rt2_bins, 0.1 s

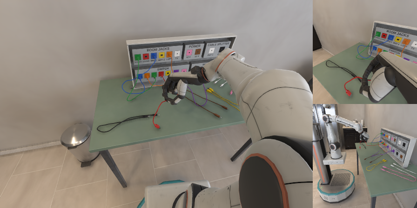R 471 53 157, -18 43 -88, 92 39 0, 0, tips 25 57 155, 27 73 157, 9 64 89, -14 61 80, -31 59 73. Base. Camera 22 148 583, 71 -7 -70, -10 -100 0

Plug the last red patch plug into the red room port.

0 130 120 122 128 128 128 254 128 128 128 128 128 128 128 128 128 128 128 128 128 128 128 128 128 128
